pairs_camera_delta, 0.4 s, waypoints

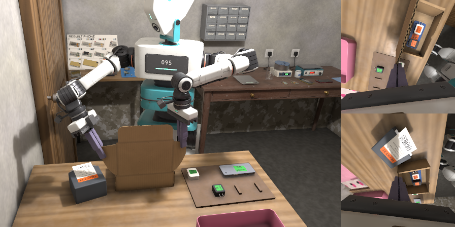R -258 157 1175, 44 86 25, 27 -39 88, 2. L 47 119 1212, 3 89 46, -58 -36 73, 2. Base. Camera 818, 4 -90 -43

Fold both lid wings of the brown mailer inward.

R: position x=+12 y=-7 z=+20 rotation rx=-2.5 ry=+21.4 rz=+9.0 grip=-2 | L: position x=-14 y=-5 z=+12 rotation rx=-0.6 ry=-21.6 rz=-9.7 grip=-2
